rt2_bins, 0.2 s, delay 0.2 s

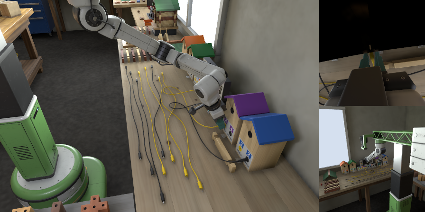R 834 -255 52, 43 0 -91, 0 -100 0, 20. Base. Camera 422 -940 712, 15 79 -60, 98 -19 0

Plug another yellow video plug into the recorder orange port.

0 113 124 143 128 128 113 200 128 128 128
